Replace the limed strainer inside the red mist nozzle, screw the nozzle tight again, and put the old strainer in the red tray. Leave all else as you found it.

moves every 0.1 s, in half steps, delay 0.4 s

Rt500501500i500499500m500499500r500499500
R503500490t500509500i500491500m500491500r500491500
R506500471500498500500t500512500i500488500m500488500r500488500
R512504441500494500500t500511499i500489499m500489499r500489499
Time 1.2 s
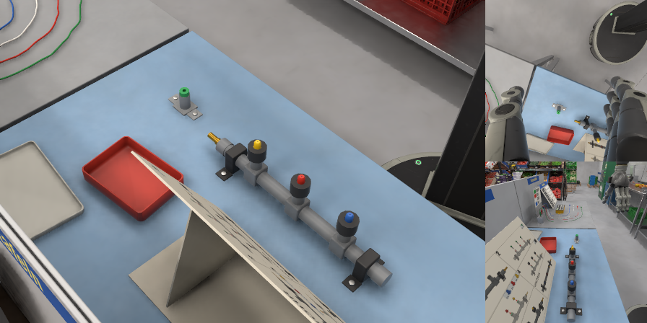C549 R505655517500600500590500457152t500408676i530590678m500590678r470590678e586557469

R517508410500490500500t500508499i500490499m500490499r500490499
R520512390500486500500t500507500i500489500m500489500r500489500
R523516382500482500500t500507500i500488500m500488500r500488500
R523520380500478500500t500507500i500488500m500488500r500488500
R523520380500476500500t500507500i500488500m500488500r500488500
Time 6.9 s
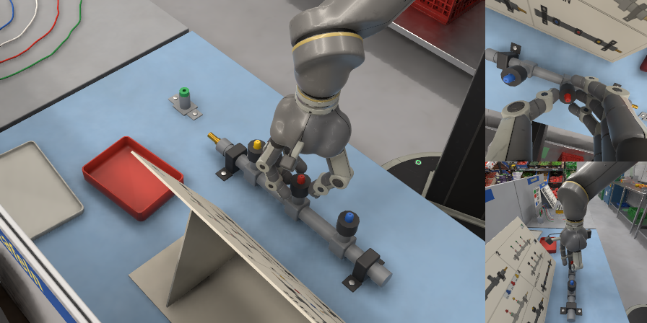C549 R527691406499600500407499538027t500476675i530516676m500527678r470516676e599562440

R500500500500396498500
R500500500500394500500e473500538
R500500500500394500500
R500500500500394498500
R500500500500396498500
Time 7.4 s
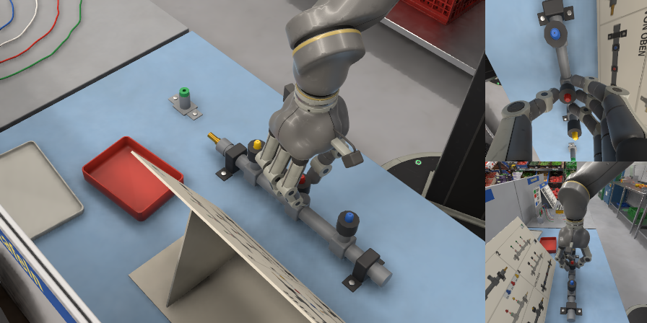C549 R527691406500600501420500440027t500476675i530516676m500526678r470516676e592561449

R500498498500396498500
R500498498502394500500
R500498498502394500500
R500496498500394500500
R500496498500394500500
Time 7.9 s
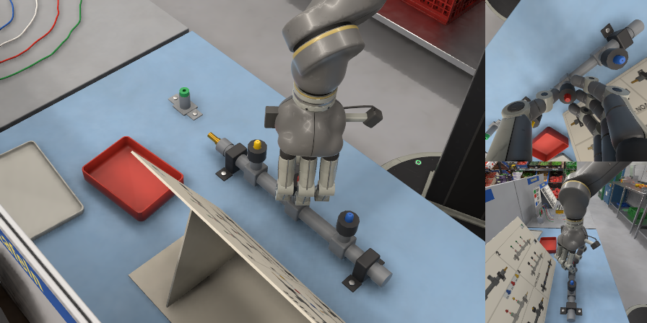C549 R526690406500600500510500400027t500476675i530516676m500526679r470516676e586562459

R502494498500396500500
R502494498500398500500
R500494500500404500500
R500494500500438500500
R500494500500478500500
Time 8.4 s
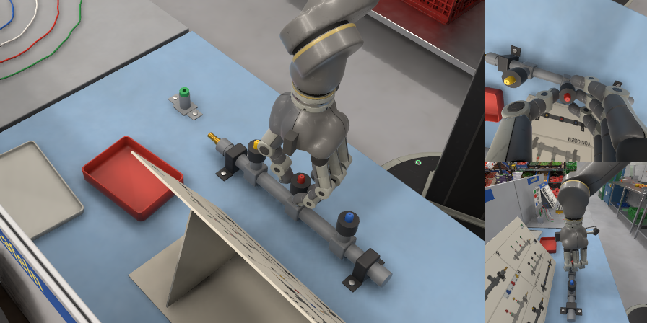C549 R526690406500600500591500458027t500476675i530516676m500526679r470516676e581564466

hold
hold
R502498502t500508497i500499500m500489497r500499500
R504502502t500503499m500496499
R504502502t500499500i500501500m500501500r500501500
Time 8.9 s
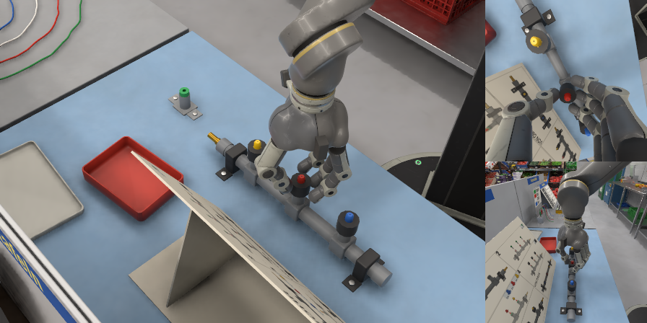C549 R526690405500600500597500525027t500476675i530516676m500527679r470516676e578567470

R504502502500508500500t500498500i500503500m500502500r500503500
R502502502500544500500t500497500i500505500m500504500r500505500
R502500502500582500500t500496500i500505500m500505500r500505500
R502500502500602500500t500492500i500511501m500505499r500511501
R502500502500606500500t500492500i500510502m500502499r500510502
R500498500500606500500t500495500i500509501r500509501
